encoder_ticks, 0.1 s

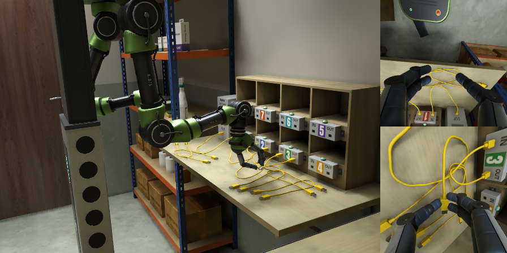R joints -1 -2 103 -3 -109 13, 511 -244 929, 53 -19 -83, 82 -13 55, 9, tips 0 -12 144, 12 14 146, -12 14 146. L joints -27 -35 135 -43 -104 -66, 284 218 977, 27 0 -96, 0 100 0, 46, tips 0 32 145, 12 -32 146, -12 -31 146. Torso joints 755. Base. Camera -244 -1295 1402, 40 89 -23, 91 -42 -5
2031,2030,3223,2008,808,2199,9,0,-12,144,12,14,146,-12,14,146,1736,1652,3588,1554,862,1293,46,0,32,145,12,-32,146,-12,-31,146,755,0,0,2048

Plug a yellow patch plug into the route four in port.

2025,2052,3185,1823,851,1939,0,0,15,129,12,-11,134,-12,-9,135,1735,1652,3588,1554,862,1294,47,0,33,145,12,-32,146,-12,-31,146,755,0,0,2048
